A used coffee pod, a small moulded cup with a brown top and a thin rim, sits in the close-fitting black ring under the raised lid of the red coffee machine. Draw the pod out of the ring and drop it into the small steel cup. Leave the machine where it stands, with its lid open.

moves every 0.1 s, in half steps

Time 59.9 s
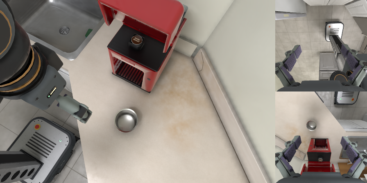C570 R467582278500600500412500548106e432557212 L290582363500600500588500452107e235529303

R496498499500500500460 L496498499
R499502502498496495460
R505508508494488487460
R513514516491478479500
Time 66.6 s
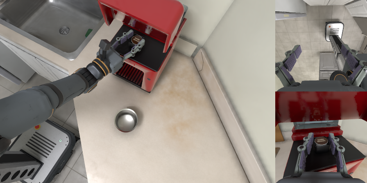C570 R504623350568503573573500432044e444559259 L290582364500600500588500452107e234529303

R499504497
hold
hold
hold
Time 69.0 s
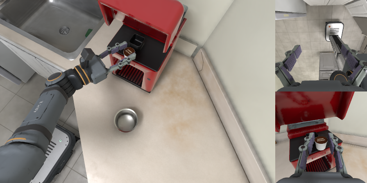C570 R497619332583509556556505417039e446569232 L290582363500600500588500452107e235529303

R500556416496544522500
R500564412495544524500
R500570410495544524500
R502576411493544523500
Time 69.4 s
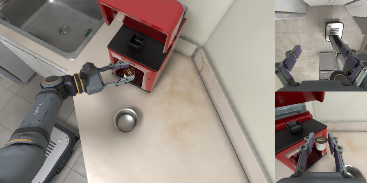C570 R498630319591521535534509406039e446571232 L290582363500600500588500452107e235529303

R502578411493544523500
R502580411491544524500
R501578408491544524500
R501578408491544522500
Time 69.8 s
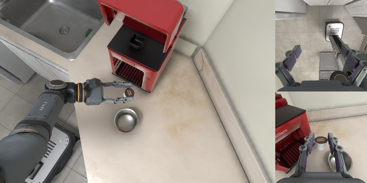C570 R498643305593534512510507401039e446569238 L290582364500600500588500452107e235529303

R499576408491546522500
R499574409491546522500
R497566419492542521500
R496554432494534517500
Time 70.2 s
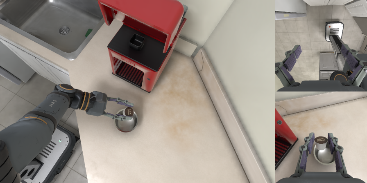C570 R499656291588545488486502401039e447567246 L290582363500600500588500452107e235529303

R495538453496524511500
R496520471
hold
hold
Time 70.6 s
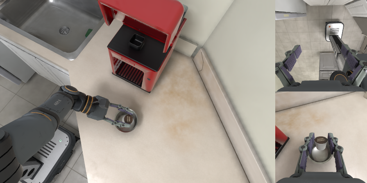C570 R498660286585548480478500403039e447567249 L290582363500600500588500452107e235529303

R499496497500502500500
hold
hold
hold
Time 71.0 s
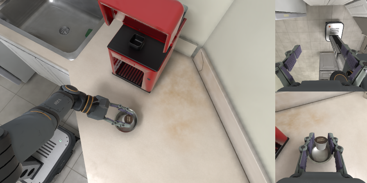C570 R498660286585548480477500403039e447566250 L290582363500600500588500452107e235529303

hold
hold
R500524500
R502546505
R502552507
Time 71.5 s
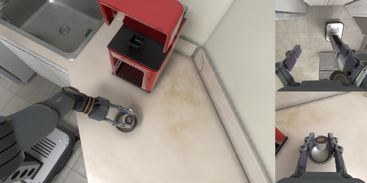C570 R499663286585548480477500403039e447566255 L289582363500600500588500452107e235529303

R500536506500500500521
R497516503
hold
hold
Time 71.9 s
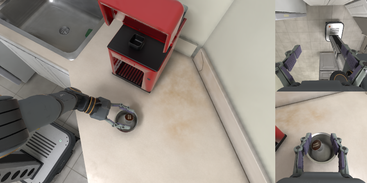C570 R499668288585548480477500403060e446567263 L290582364500600500588500452107e235529303

hold
hold
R498494499
R493474502
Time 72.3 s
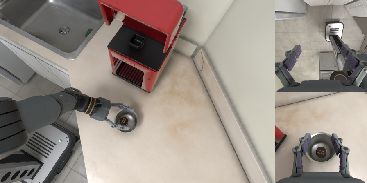C570 R499667287585548480477500403060e446567263 L290582364500600500588500452107e235529303

R484450502
R468428505
R455418506
R445424509
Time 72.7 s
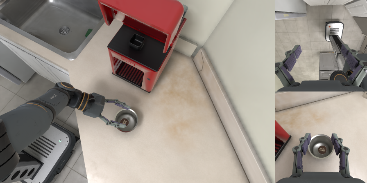C570 R495658288585549480477500403060e446564253 L290582363500600500588500452107e235529303

R447436510
R460458508
L497500501
hold
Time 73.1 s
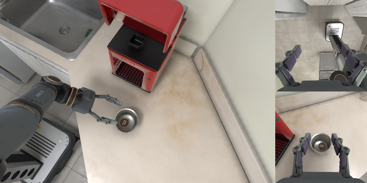C570 R488650290585548480477500403060e445560250 L289582364500600500588500452107e235529303

hold
hold
hold
hold
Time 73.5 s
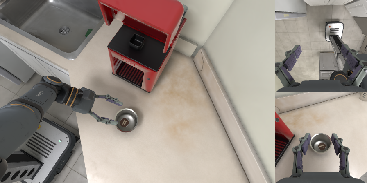C570 R488650290585548480477500403060e444560250 L289582363500600500588500452107e234529303

hold
hold
hold
R499498497
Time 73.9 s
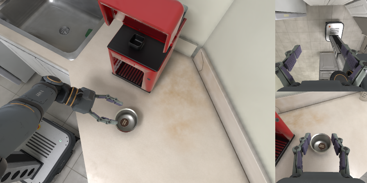C570 R488650290585548480477500403060e444560250 L289582363500600500588500452107e234529303

hold
hold
hold
hold
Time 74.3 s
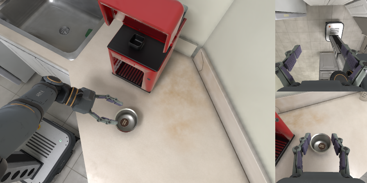C570 R488650290585548480477500403060e444560250 L289582363500600500588500452107e234529303

done
